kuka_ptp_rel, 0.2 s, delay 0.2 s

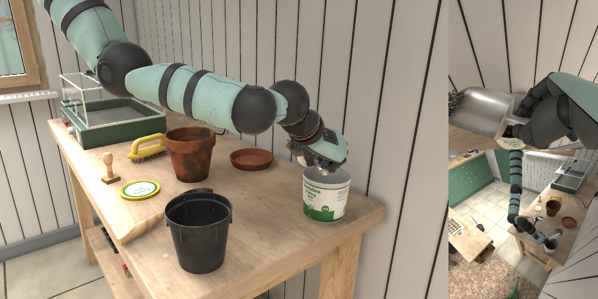R joints -30 34 53 -67 -42 45, 348 478 157, -50 24 -83, 46 89 -3, 9, tips 15 36 124, 22 60 125, 5 59 125, -12 43 56, -28 40 51. Torso joints 581. Base. Camera 817 -63 453, -79 50 -36, 55 84 -3

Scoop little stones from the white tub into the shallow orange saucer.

PTP_REL {A1 -3.24, A2 -2.43, A3 3.49, A4 -0.02, A5 -0.29, A6 1.49}
GRIP(0.0)
